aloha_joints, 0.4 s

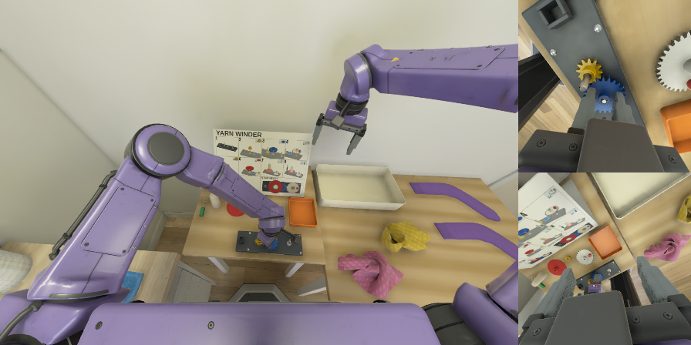R joints 150 27 29 94 116 87 -151, 520 -225 363, 0 0 -100, -42 -91 0, 94. L joints 108 -8 44 104 92 44 -42, 330 -45 38, -3 -4 -100, 77 -63 0, 28. Torso joints 838. Base. Head 0 52. Camera 125 0 727, 62 0 -79, 0 -100 0
[1.877, -0.147, 0.771, 1.816, 1.599, 0.764, -0.741, 0.30, 2.610, 0.480, 0.514, 1.635, 2.026, 1.512, -2.643, 1.00, 0.838, 0.000, 0.000, 0.000, -0.001, 0.907]

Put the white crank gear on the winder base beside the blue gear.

[1.915, -0.097, 0.826, 1.822, 1.653, 0.816, -0.801, 0.30, 2.610, 0.479, 0.514, 1.635, 2.026, 1.512, -2.642, 1.00, 0.839, 0.000, 0.000, 0.000, -0.001, 0.907]
